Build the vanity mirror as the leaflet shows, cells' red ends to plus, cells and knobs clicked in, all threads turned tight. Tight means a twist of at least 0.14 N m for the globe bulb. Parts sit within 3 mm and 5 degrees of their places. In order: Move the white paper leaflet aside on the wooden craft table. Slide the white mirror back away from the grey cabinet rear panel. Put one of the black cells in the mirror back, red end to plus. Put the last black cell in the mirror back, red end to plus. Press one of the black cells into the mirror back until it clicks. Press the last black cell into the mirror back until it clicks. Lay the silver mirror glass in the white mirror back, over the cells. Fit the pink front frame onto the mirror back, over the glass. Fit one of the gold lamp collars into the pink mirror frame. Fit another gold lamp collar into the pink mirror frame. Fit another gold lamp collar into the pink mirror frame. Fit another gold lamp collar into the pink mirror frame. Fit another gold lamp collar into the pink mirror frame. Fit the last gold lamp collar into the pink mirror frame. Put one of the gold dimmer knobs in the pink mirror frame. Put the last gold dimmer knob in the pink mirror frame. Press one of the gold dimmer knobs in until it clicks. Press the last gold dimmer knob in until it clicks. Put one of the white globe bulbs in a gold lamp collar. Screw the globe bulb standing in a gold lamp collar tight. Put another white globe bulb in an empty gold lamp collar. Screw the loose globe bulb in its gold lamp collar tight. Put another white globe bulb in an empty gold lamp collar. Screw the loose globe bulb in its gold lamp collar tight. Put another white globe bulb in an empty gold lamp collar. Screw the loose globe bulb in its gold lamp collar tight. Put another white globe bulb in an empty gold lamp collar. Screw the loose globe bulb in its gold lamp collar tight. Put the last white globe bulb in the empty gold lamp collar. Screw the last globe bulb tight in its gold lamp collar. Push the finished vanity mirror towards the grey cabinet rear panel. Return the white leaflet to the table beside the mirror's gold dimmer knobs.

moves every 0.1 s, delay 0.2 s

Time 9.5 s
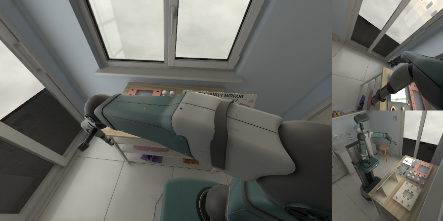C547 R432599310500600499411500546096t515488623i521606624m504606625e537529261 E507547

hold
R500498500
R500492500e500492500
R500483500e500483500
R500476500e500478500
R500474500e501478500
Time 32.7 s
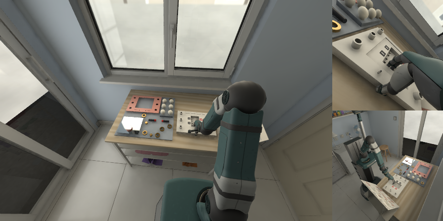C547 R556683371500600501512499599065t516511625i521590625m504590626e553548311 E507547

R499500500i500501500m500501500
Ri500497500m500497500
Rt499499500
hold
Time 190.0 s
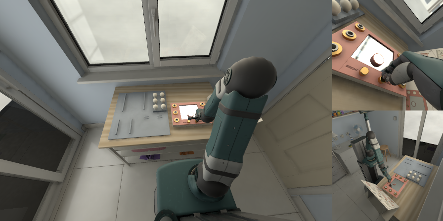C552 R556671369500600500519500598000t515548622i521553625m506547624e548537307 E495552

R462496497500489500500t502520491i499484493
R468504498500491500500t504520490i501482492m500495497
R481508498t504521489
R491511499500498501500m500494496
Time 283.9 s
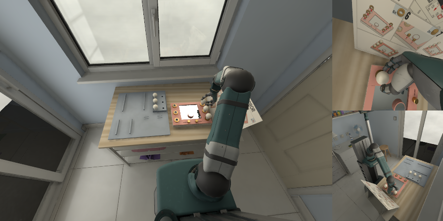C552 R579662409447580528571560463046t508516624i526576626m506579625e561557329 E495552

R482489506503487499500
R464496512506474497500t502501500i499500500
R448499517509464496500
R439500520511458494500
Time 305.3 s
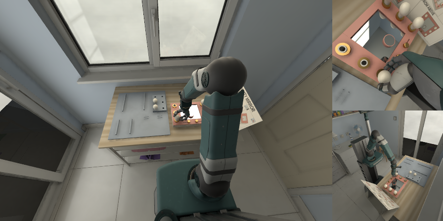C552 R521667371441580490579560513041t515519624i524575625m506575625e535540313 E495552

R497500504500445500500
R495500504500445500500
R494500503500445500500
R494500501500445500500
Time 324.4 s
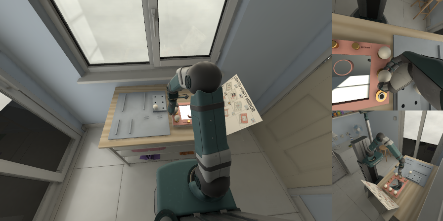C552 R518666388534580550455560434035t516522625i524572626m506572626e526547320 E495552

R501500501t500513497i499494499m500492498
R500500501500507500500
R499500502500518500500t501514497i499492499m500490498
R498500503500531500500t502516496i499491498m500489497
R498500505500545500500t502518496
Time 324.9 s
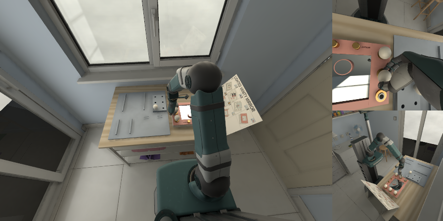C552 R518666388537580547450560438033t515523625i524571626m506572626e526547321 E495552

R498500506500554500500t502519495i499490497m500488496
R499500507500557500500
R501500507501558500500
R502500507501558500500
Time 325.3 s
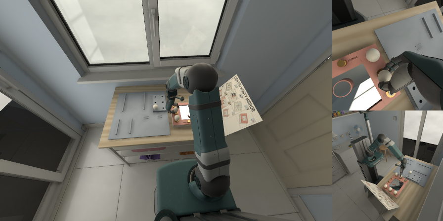C552 R518666388559580514422560481033t515523625i524570625m507571626e526551325 E495552

R503500506501557500500
R504500506500557500500
R505500505500558500500
R506500504500557500500t501513497i499494499m499491497
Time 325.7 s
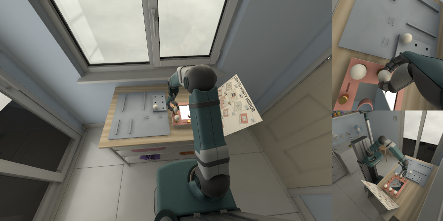C552 R518666389546580461439560552033t515523625i524570625m507571626e528554328 E495552

R506499502500557500500t501515496i499493499m499490497
R506499501500557500500t501514497i499494499m499491498
R506500500500557500500
R506500499500557500500t502514497
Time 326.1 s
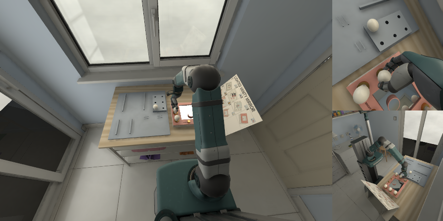C552 R518666389508580440490560579033t515523624i525571625m506571626e532553328 E495552

R506500498500557500500
R505500496500557500500t502515496
R504500495499557500500t502517496i498493498m500491497
R503500495499557500500t502519495i498492498m500490496
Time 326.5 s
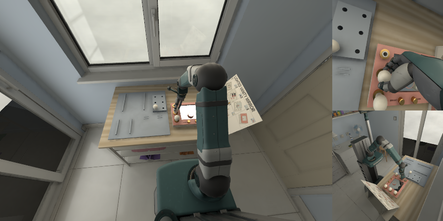C552 R519667389461580455552560561033t515522625i524570625m506570626e534550325 E495552

R501500495500557500500t502517496i499493498m500491497
R500499494500557500500t502515497i499494499
R499499494499556500500t503517496i499493498
R498500495499556500500t503519495i499492498m500489496
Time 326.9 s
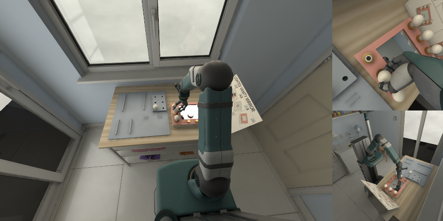C552 R519667389440580499580560502033t515523624i524570625m506571626e534546321 E495552

R497500496500550500500t503517496m500490497
R497499497500540500500t502515497i499494499m500491498
R499499499t501507499i499497500m500496499
R501500501500494500500t499500500i500499500m500499500
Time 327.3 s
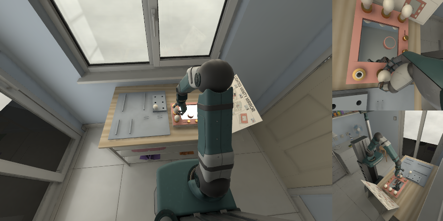C552 R519667388455580540559560446033t515523624i524570625m506571626e532544318 E495552

R503500503500471500500t500498500i500502500m500502500
R504500505500455500500t500496500i500504500m500504500
R503500506500446500500t500496500m500505500
R501500506500443500500i500502500
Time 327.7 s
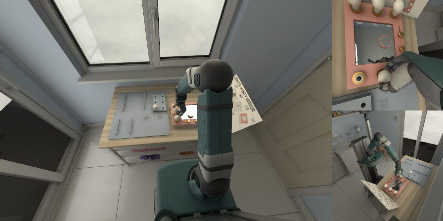C552 R519667388449580532568560457037t515521625i524572625m505572626e533545320 E495552

R499500506500443500500
R499500506501443500500
R498500506501443500500m501500499
R496500505500443500500i500501500
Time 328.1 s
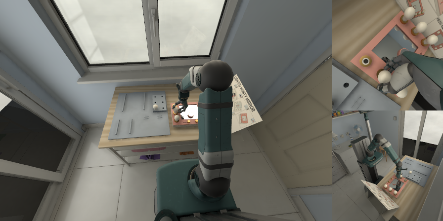C552 R519667389444580478575560529043t515517625i524575626m505576626e535548323 E495552

R495500504500443500500
R495500503500443500500t500501500
R495499502500443500500
R494500500500443500500
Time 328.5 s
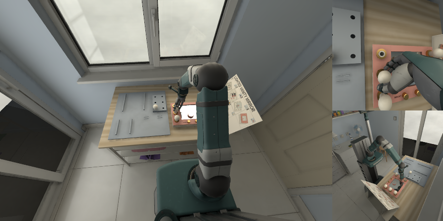C552 R519667390473580446536560571044t515517625i524576626m506576625e533552328 E495552

R493500499500444500500
R494500498500443500500
R495500497500443500500
R496500496500444500500
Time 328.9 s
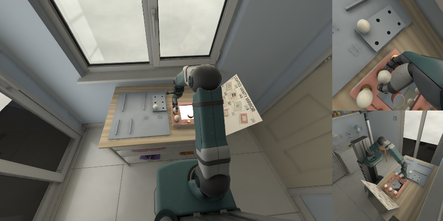C552 R518667389521580444472560575043t515518625i524576626m506576625e530554329 E495552

R496499495500444500500
R497499494500443500500
R499500494500443500500
R500500494500443500500
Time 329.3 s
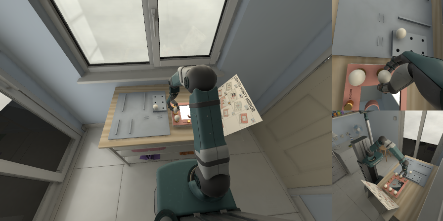C552 R518666389556580478426560530043t515518625i524576626m506576625e526553327 E495552

R502500494500444500500
R503500494500443500500
R503500495500449500500t500506500i500495500m500495500
R503500497499460500500
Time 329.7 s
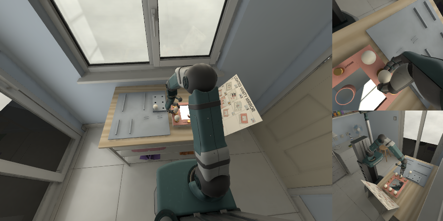C552 R518667388554580527428560465043t515518625i524576626m506576625e526549323 E495552

R502500498499475500500t500506500i500494500m500495500
R501500499500489500500t500501500i500499500m500499500
Rt500507498i499496499m500497499
Rt501515496i499493498m500495498
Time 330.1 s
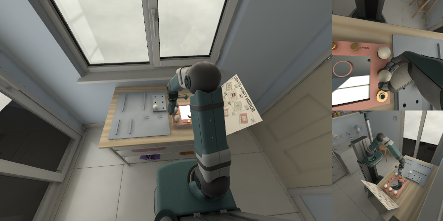C552 R518667388534580549455560434035t515522625i524572626m506572625e526547321 E495552

Rt501519495i499491498m500492498
R499500501500506500500
R498500502500517500500t501518495i499491498m500491497
R497500503500532500500
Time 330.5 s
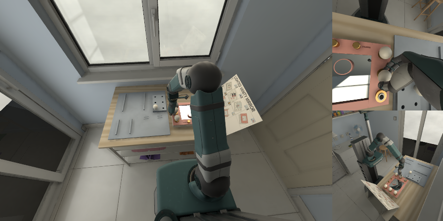C552 R518667388534580549454560434033t515524624i524571625m506572625e526547321 E495552

R497500504500546500500
R497500506500554500500
R498500506501556500500
R500500507501557500500
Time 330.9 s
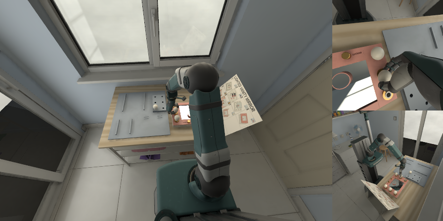C552 R518667388555580525428560466033t515524624i524571625m507572625e525550324 E495552

R501500507501557500500
R502500507500557500500
R503500506500557500500
R504500505500556500500
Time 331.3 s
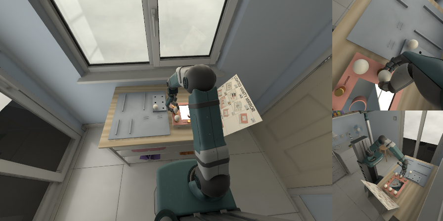C552 R518667389555580476426560531033t515524624i525571625m507572625e527554328 E495552

R506500504501557500500
R506500503500557500500
R507499502500557500500
R507499501500557500500
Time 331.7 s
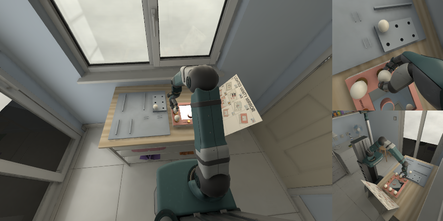C552 R518667389520580443474560575033t515523624i524570625m507571625e531554329 E495552

R507500499500557500500
R507500498500557500500
R506499497500557500500
R505499495500557500500
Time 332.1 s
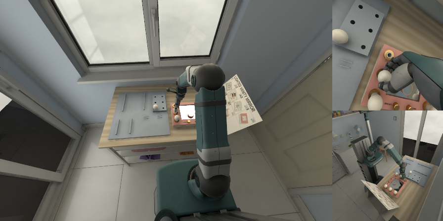C552 R519667389471580447538560570033t515523624i524570625m507571625e534551327 E495552

R504500495499557500500
R503500494499557500500
R501499494500557500500
R500499494500557500500
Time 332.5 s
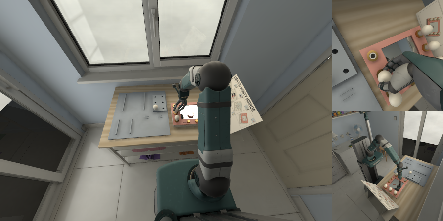C552 R519667389440580492579560511033t514523624i524570625m506571625e535547323 E495552

R498500494500557500500t504519495
R498500495500551500500
R497500496500539500500
Rt502510498i499496499m500496499
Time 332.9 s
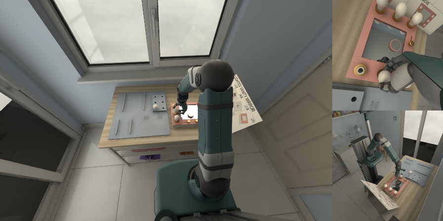C552 R519667388450580534566560456033t513523624i524570625m506572625e533545319 E495552

R500499500500494500500t499500500i500499500m500499500
R502500503500472500500t499498500i500502500m500502500
R503500504500455500500t499496500i500503500m500504500
R503500505500446500500i500503500
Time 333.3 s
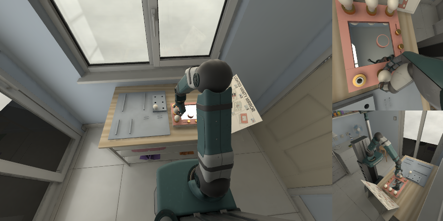C552 R519667388455580540560560447034t514522624i525571625m506572625e533545319 E495552

R502500506500443500500
R500500506500443500500t500498500i500502500m500499500
R499500506500443500500t501499500m500499500
R498500506501443500500i499501500m500500501
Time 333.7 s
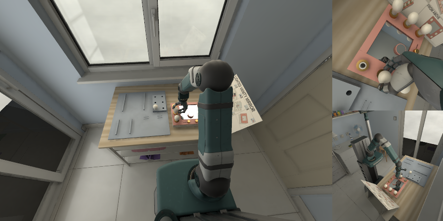C552 R519667389440580497580560504041t513519624i525574625m506576625e535547323 E495552

R496500505500443500500
R495500504500443500500m500501500
R494500503500443500500t501499500
R494500501500443500500
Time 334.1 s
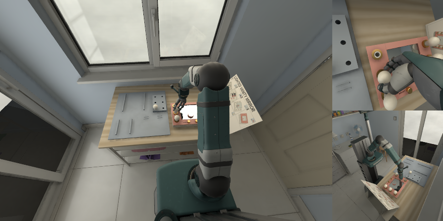C552 R519667390462580453551560562042t514518624i524575625m506576626e534551327 E495552

R494499500500443500500
R494500499501443500500
R495500498500443500500
R495499497500443500500
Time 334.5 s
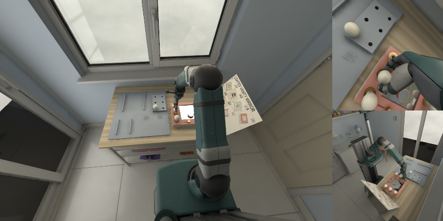C552 R518667389509580440488560579043t515518624i524575625m506576625e531554329 E495552

R495500496500443500500
R496500495500444500500
R498500495500444500500
R499500494500443500500
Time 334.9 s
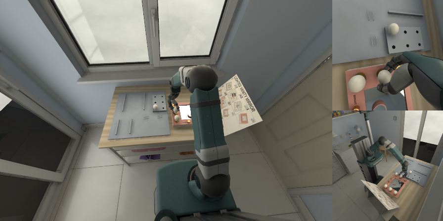C552 R518667389550580467433560544043t515518624i524575625m506576625e527554328 E495552

R500500493500443500500
R501499494500443500500
R503500494499443500500
R503500496499450500500t500505500i500496500m500495500
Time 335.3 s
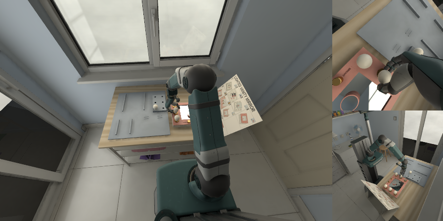C552 R518667388558580515423560480043t515518624i524575625m506576625e525550324 E495552

R503500497500461500500
R502500498500475500500i500496500m500495500
R501500499500489500500t500504500i500501500m500501500
Rt500502500i500499500m500499500
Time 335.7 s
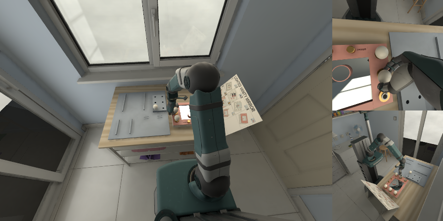C552 R518667388537580548451560437036t515521624i524573625m506572625e526547321 E495552

Rt500509498i500495499m500496499
Rt501516496i499491498m500492497
R500500501500506500500t501517496i499491498m500491497
R499500501500517500500t501517496i499491498m500490497
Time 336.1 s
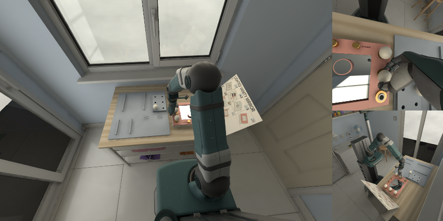C552 R518667388534580550455560434033t516523624i524571625m506572625e526547321 E495552

R497500503500532500500
R497500505500546500500
R497500506500553500500
R499500506501556500500
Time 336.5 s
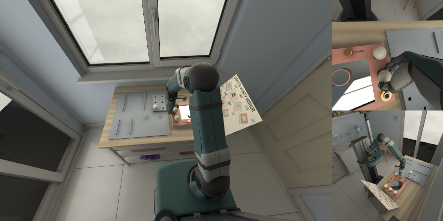C552 R518667388555580525428560466033t515523624i524571625m507572625e525549323 E495552

R500500507501557500500
R501500507500557500500
R503500506500557500500
R504500506501557500500
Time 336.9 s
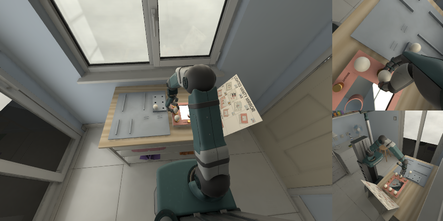C552 R518667389556580476427560531033t516523624i524571625m507571625e526553328 E495552

R505500505501556500500
R506500504500557500500
R506500503500557500500
R507500501500557500500
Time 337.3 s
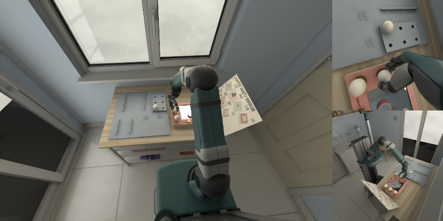C552 R518667390526580446466560572033t516523624i524571625m507571625e530554329 E495552

R507500500500557500500
R507500499500557500500
R506500498500557500500
R505500497500557500500
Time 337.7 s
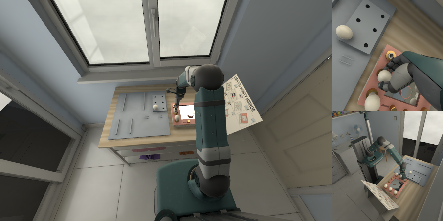C552 R519668389477580445531560574033t516523624i524570625m507571625e533552328 E495552

R505500495500556500500
R503500495500557500500
R502500494499557500500
R501500494499557500500t503519496i499494499
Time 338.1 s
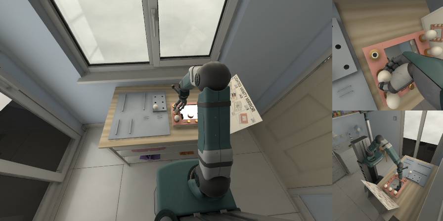C552 R519668389443580480575560527033t515522624i524570625m506571625e535548324 E495552

R499500494499557500500
R497500494500556500500
R497500495500550500500
R497500497500539500500
